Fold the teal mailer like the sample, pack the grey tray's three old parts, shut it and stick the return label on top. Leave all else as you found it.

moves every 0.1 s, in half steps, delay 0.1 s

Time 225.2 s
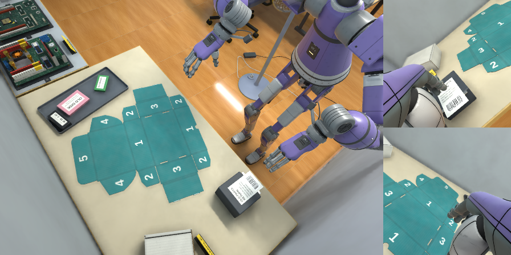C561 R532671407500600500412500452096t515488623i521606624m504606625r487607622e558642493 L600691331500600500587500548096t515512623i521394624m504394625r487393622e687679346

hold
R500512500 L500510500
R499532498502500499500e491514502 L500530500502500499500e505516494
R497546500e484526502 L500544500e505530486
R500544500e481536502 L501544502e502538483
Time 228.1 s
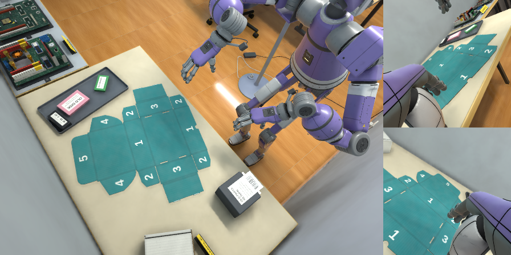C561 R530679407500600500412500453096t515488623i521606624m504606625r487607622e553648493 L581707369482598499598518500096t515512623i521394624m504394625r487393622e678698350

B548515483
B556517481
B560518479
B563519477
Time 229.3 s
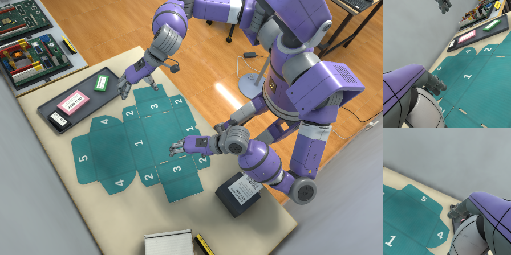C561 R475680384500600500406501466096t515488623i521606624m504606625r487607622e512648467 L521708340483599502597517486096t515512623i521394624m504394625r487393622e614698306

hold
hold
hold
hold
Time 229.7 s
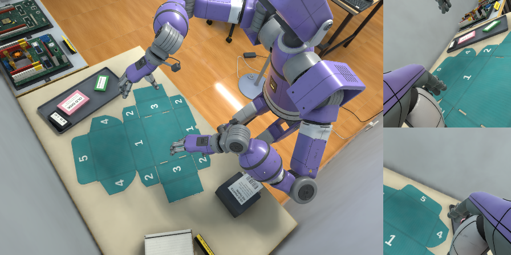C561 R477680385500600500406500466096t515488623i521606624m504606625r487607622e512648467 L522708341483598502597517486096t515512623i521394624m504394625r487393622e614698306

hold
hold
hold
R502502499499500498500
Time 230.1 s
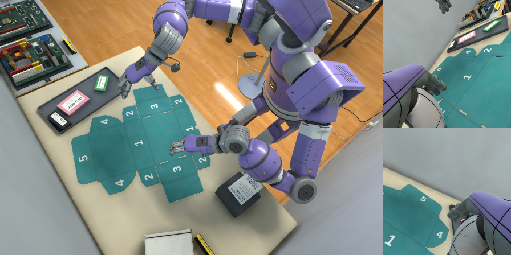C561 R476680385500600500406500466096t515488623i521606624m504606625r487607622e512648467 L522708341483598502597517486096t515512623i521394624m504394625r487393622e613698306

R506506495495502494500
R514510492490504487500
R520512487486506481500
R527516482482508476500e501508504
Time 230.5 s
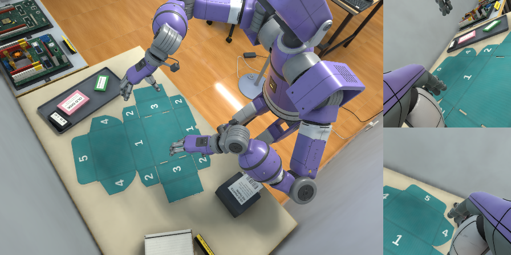C561 R479681384507600495405505468096t515488623i521606624m504606625r487607622e512649467 L522708340483598502597517486096t515512623i521394624m504394625r487393622e613698306

R532516479477510470500e502508506
R538514477474512462500e503516510
R545512474472514456500e503522508
R548508471470518450500e503524508
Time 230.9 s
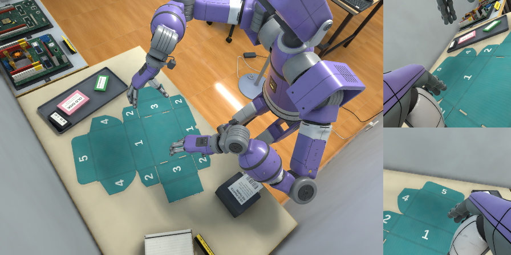C561 R487684378529593477406522473096t515488623i521606624m504606625r487607622e512652468 L522708340483598502597517486096t515512623i521394624m504394625r487393622e613698306

R552498469467522442500e504524512
R552490469466526438500e505526514
R549480469466530431500e508530514
R547468470464532422500e508532514
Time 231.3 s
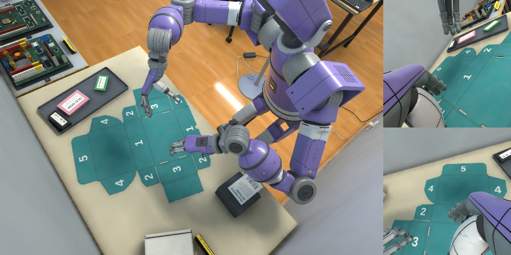C561 R499682370557565449419555479096t515488623i521606624m504606625r487607622e513657470 L522708341483598502597517486096t515512623i521394624m504394625r487393622e613698306

R538458474465534414500e509534516
R527446480468536407500e510534517
R512436486470536403500e513534518
R497432492471536394500e513536518
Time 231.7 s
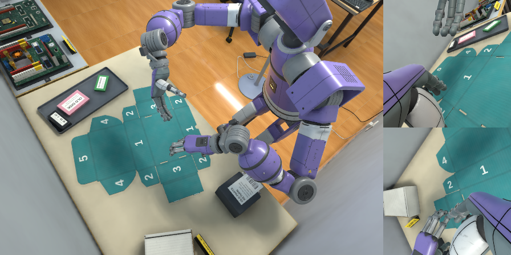C561 R506670364563506423463590477096t515488623i521606624m504606625r487607622e515664473 L522708340483598502597517486096t515512623i521394624m504394625r487393622e613698306

R478428501473534388500e514536519
R460430513474532382500e517536520
R446428521473528380500e519532518
R441424521469522386500e516528515
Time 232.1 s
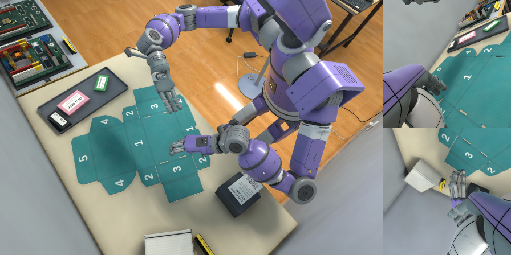C561 R499652365522451416532585459096t515488623i521606624m504606625r487607622e518671477 L522708340483598502597518486096t515512623i521394624m504394625r487393622e613698306

R440420517465520394500e512522509
R442426513465518404500e509518506
R439440515468516404500e508514504
R438464517473516408500e508514504
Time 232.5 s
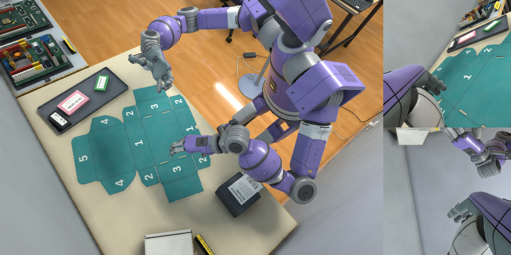C561 R484635369464437431572528436096t515488623i521606624m504606625r487607622e521675480 L522708340483598502597517486096t515512623i521394624m504394625r487393622e613698306

R438490517481520414500e508516504
R444518512490524420500e509518506
R455544506501522427500
R461570502513518430500e509516498
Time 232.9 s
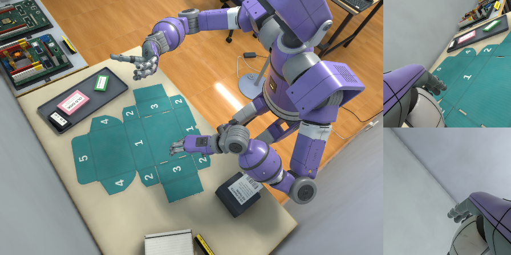C561 R469636373423466447562476425096t515488623i521606624m504606625r487607622e522678481 L522708341483598502597517486096t515512623i521394624m504394625r487393622e613698306

R464592499521514432500e507518492
R478608494527506432500e504518489
R498616491529498436500e505520486
R524610492532490439500e506518488
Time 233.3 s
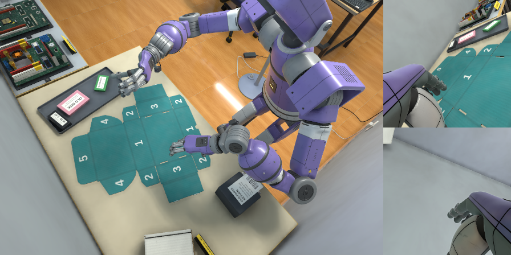C561 R463659372414516452540463416096t515488623i521606624m504606625r487607622e524682480 L522708341483598502597517486096t515512623i521394624m504394625r487393622e613698306

R538602504532486439500e507514492
R540594523532488439500e506510501
R534576542531496444500e505504506
R532566553532500449500e506502511
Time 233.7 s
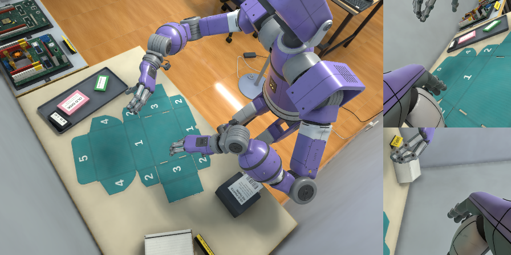C561 R471682375435561455531467411096t515488623i521606624m504606625r487607622e525685478 L522708340483598502597517486096t515512623i521394624m504394625r487393622e613698306

R533552558530502453500e504500512
R536546558529502456500e503502510
R536538555527500460500e504502509
R537530552524500465500e503500508
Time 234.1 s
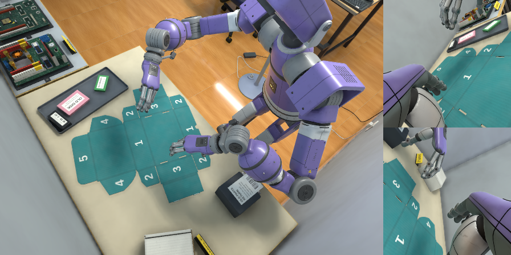C561 R479694388460587471521478405096t515488623i521606624m504606625r487607622e526686481 L522708341483598502597517486096t515512623i521394624m504394625r487393622e613699306

R534524549522500469500e503500508
R531518544520500473500e502500506
R527512540516500475500e502498503
R524512532514498479500e502500503
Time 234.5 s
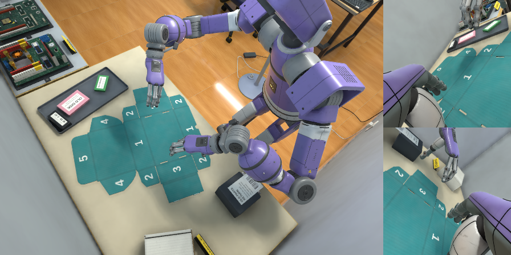C561 R488699398480597485517488402096t515488623i521606624m504606625r487607622e527686483 L522708340483598502597517486096t515512623i521394624m504394625r487393622e613699306

R519508526514498485500e501500502
R516506521509500488500e500500503
R511502514507500492500e500500503
R504502509
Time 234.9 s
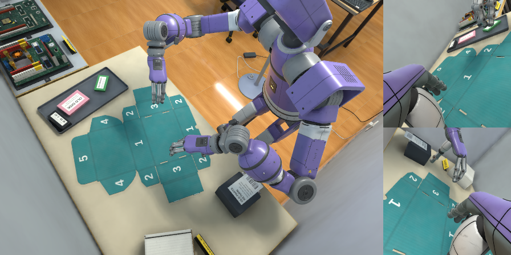C561 R492701404491599492517494402096t515488623i521606624m504606625r487607622e528686484 L522708340483598502597517486096t515512623i521394624m504394625r487393622e613698306

R501498502502500499500
R500500500
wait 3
Li499500500m500508500r500503501
Li497500500m500530494r500525500
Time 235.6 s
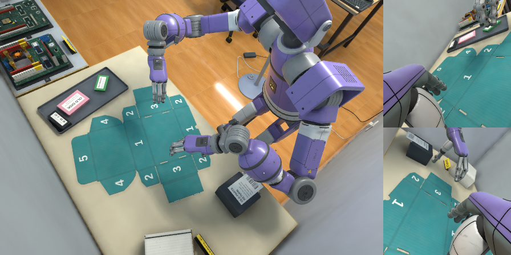C561 R492701405492600494517495402096t515488623i521606624m504606625r487607622e528686484 L522708340483598502597517486096t515512623i521394624m504394625r487393622e613699306

Li495500500m501553474r501555484
Li495500500m502551454r502558458
Lm502529458r502537446
Lr501511465
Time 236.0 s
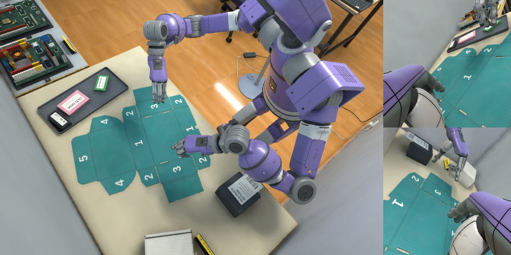C561 R492701405492600494517495402096t515488623i521606624m504606625r487607622e528686484 L522708340483598502597517486073t515512623i516395624m505453589r489455593e613699306

Lm500501492r501501485
Lr501500495
Lm500500499
hold
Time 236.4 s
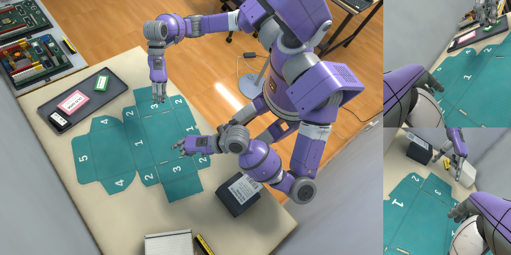C561 R492701405492600494517495402096t515488623i521606624m504606625r487607622e528686484 L522708340483598502597517486072t515512623i515395624m506456575r490459567e613699306

hold
R504526465500492500500 L513522538t500496501i500510502
R507552430503486500500 L526544575t500490501i500516501
R509566411503482500500 L525556596t500489501i500516497
R509564418501484502500 L512554596t500489499i500512490
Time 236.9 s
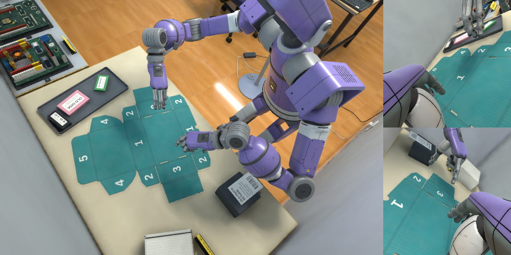C561 R493706398493600494522496403096t515488623i521606624m504606625r487607622e527689478 L524712348483599502597517486062t515508624i515404625m506456575r490460566e614702309

R505580444501490502500 L513552595t500490495i501511483
R504590472501494502500 L524550592t500488488i501509487
R501558492 L545544584t500488484i500503493
R502520499 L558538574t500494490i500502498
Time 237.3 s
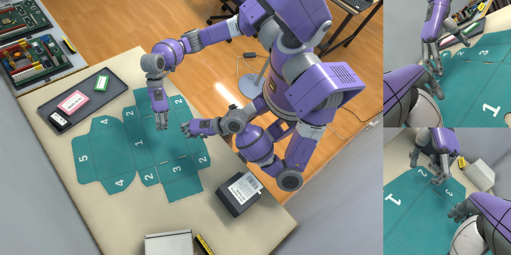C561 R494723385493600495530497405096t515488623i521606624m504606625r487607622e528694467 L528724368483598502597517486038t516492619i516422609m506456575r490460566e614713322

L541522542t500495493
L515508514t500498499i501502499m500500499
L501502502502500499500t500493498i501507498m500500497r500500498
Lt500499499i500501500m500501500r499500500
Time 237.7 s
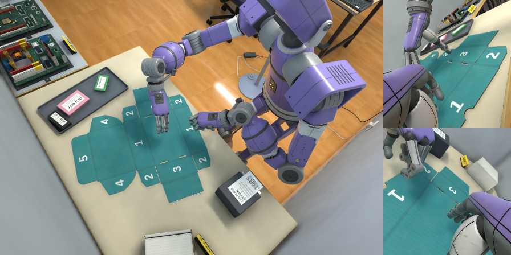C561 R495725385492600495531497405096t515488623i521606624m504606625r487607622e528695467 L537729378482598502597518486029t516484607i516424607m506456574r490460566e621717329

R500506500 L498506501t501498499i500501500
R501530502 L487530512t500501500i499498501m500500501r500500501
R501554502 L477554520t500502500i500497500
R501552502 L481550514t500503500i500496500
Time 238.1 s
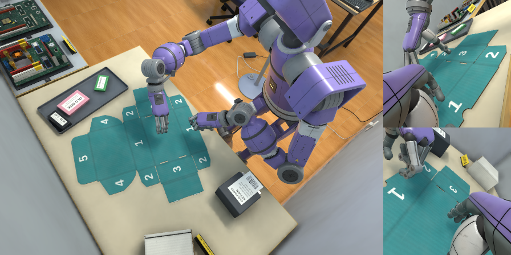C561 R494728385492600495531497405096t515488623i521606624m504606625r487607622e529696468 L535731379483599503597517486024t516481607i517426607m506457574r490460566e621717330

R500538500 L488536504i500497500
R500526500 L496516498
R500524500
R501524502 L499506498
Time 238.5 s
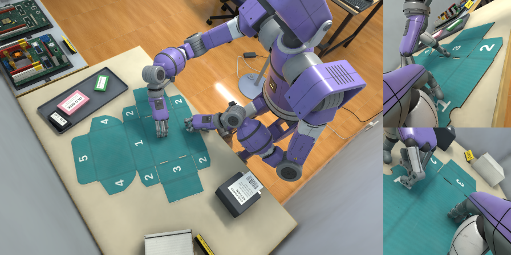C561 R494735385492600494531497405096t515486623i521606624m504606625r487607622e531698467 L533739381483598503597517486028t516483607i516423607m506456574r490460566e621718332

hold
R500524503t501503501
Rt501504501 Lt500502501
Rm500502501
R500526503t501505502 Lt500503501
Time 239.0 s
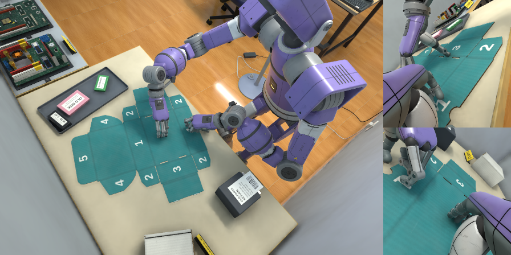C561 R494736385491599494531497405096t515485622i521606624m504605625r487607622e531698467 L533739381483599503598517486028t516483607i516423607m506456574r490460566e621718332

R500530503t501506502
hold
Rt501507502
Rm499503502 Lt499504500
Rt501508503
Rt501509503
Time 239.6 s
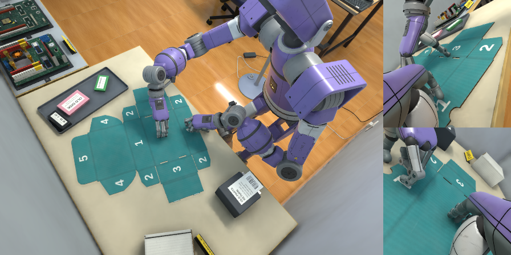C561 R494736385491599494531497405096t515485622i521606624m504606625r487607622e531698467 L533739381483599503597517486028t516483607i516423607m506456574r490460566e621718332

R501532502 Lt500504500
L491506494
Rt501509503 L483506490
Rm499503500 L479506488
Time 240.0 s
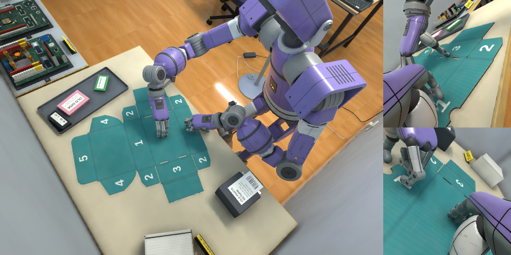C561 R494735385491599493531496405096t515486622i521606624m504606626r487607622e531699468 L532739381483599503597517486030t516485607i516423607m506456574r490460566e621718332

L479508488
Rt502509503 L484506492t500500499
R500532500t502510503 L491504494
L494504495t499499499
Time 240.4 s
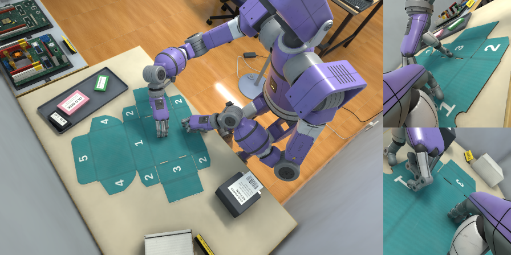C561 R494735385491599493531496405096t514487622i521606624m504606625r487607622e532699468 L530738380484599503598517486032t517487608i516423607m506456574r490460566e618718332

Lt499498498
Lt498497498
Rt502511503
L492502496t498497498
Rt503511503 L492494496
L492484496
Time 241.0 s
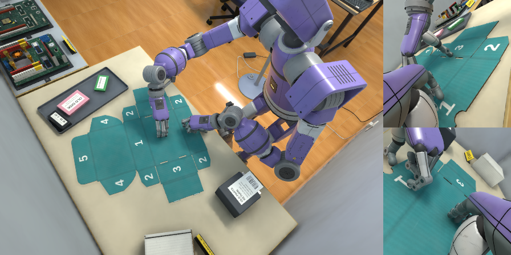C561 R494735385491599494531497405096t515486623i521606624m504606625r487607622e531699467 L530738380484599503598517486031t517485607i516423607m506456574r490460566e619718332

Rt503512504m499503501 L489470496t497497498
L484458495
L476452491t497497498
L474456489500500500500t500500499
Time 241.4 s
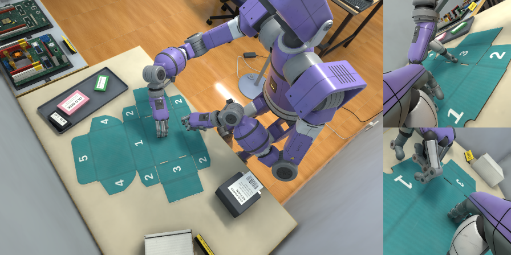C561 R494735385491599494531497405096t515487623i521606624m504607625r487607622e531699467 L528732379483598503597518486027t514482606i516423607m506456574r490460566e616718332

L484474492t501502501
Rt502512503 L492490496t502502501
hold
R502534499502500496500m498503500
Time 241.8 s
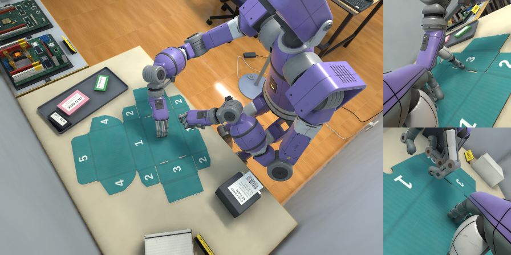C561 R494735385491599494531497405096t515487623i521606624m505607625r487607622e531698467 L526727378483598502597518486029t516483607i516423607m506456574r490460566e610717332

hold
Rm498503500
R501534502
Rt502513504
L495504496
Rt502514504m498503501 L492504496
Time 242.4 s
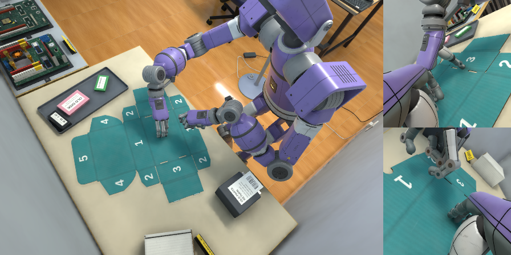C561 R494735385491599494531497405096t515487623i521606624m504607625r487607622e531698467 L526727378483598503597518486029t516484607i516423607m506456574r490460566e610717332

hold
Rm497502501
hold
hold
L520516507e525500496
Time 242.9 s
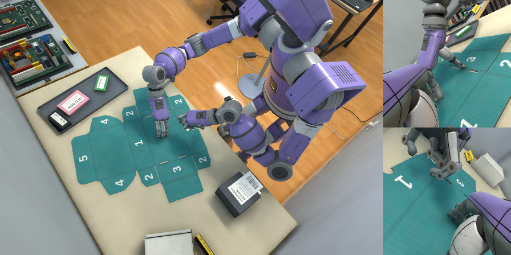C561 R494735385491599494531497405096t515488623i521606624m504607625r487607622e531698467 L525727378482598502597518486029t516484607i516423607m506456574r490460566e610717332

L541532514
L540544513
Rm498501501 L520550507
Rm499500501 L504546502
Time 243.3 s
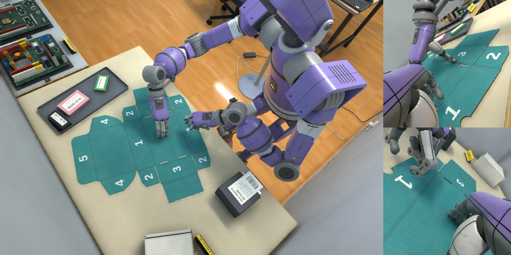C561 R494735385491599494531497405096t515488623i521606624m503608625r487607622e531698467 L532733381482598503597518486029t516484607i516423607m506456574r490460566e618718332

L496536498
L495520496
hold
Lt500501500
Rm499499501
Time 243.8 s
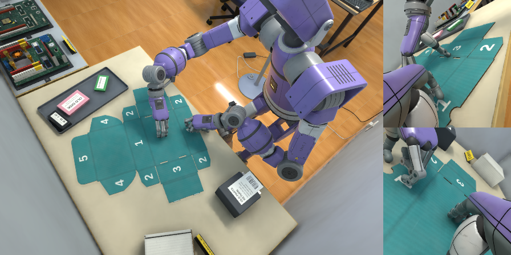C561 R494735385491599494531497405096t515488623i521606624m503608625r487607622e531698467 L533739381483598502597518486028t516483607i516423607m506456574r490460566e622718332

L493508498
L486508495
L478508491t500502500
Rt502513503m500498501 L474508489
L474508489t499501500
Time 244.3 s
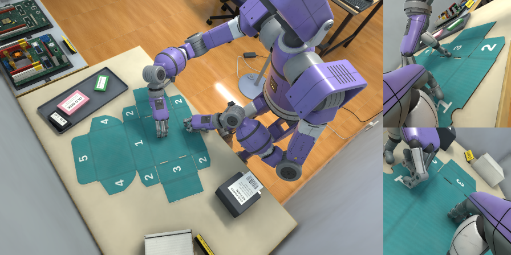C561 R494735385491599494531497405096t515488623i521606624m503608625r487607622e531698467 L531739380483599502598517486029t516484607i516423607m506456574r490460566e620718332

L484506492
L488506494
Lt497497499
Rm500498501 Lt496497499
Rt503514504 Lt496496499
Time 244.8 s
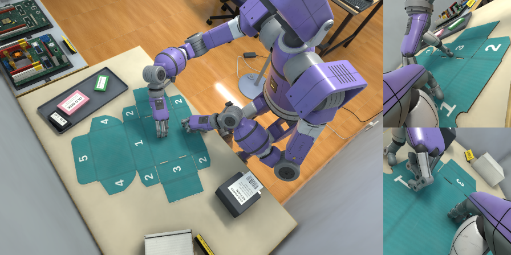C561 R494735385491599494531497405096t515487623i521606624m503607625r487607622e531698467 L529738380483599503598517486032t518487608i516423607m506456574r490460566e618718332

Lt496495499
Rm501497501 L488504494t495495498
Rt503514504 L488498494t495495498
L488488494t495494498
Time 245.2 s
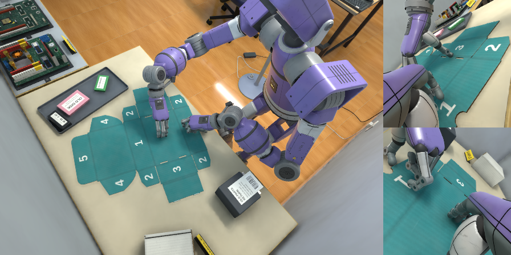C561 R494736385491599494531497405096t515487623i521606624m504607625r487607622e531698467 L530738380484599503598517486032t518486608i516423607m506456574r490460566e618718332

R501534502 L485472494t494494498
Rt503514504m500497502 L481458492t494494497
Rm501496502 L472452489t494494497
Rt503514503 L466454488t495493496
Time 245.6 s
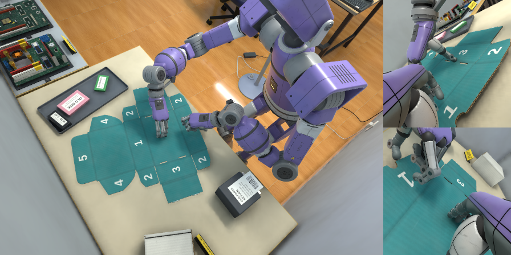C561 R494736385491599494530497405096t515488623i521606624m503607625r487607622e531698467 L528732379483598503598517486029t515484608i516423607m506456574r490460566e616718332

R501536502 L481474494t501500500
Rt502514503m501496502 Lt504503501
Lt503504502
R502534503 Lt502503501
